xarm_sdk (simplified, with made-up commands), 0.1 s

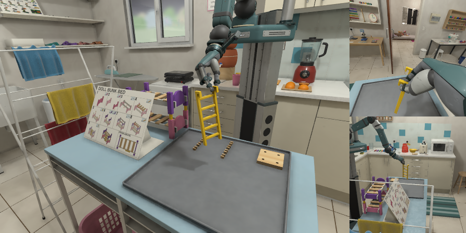R 517 418 323, -3 56 -83, 100 4 -1, 0, tips 16 38 125, 16 56 126, 6 44 67. Base. Camera 850 930 462, -32 -87 -37, -93 36 -4
arm.set_servo_cartesian([517.3, 418.2, 323.2, -179.2, -34.3, 91.6])
arm.set_gripper_position(0)
arm.move_thumb(15.7, 37.5, 124.9)
arm.move_index(16.3, 56.5, 125.9)
arm.move_middle(6.1, 44.2, 67.5)
base.move(0.0, 0.0, 0.0)

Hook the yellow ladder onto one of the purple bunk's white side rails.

arm.set_servo_cartesian([483.5, 380.3, 305.5, -179.1, -36.7, 89.0])
arm.set_gripper_position(2)
arm.move_thumb(16.7, 44.5, 122.9)
arm.move_index(17.0, 51.5, 124.7)
arm.move_middle(6.1, 44.1, 67.5)
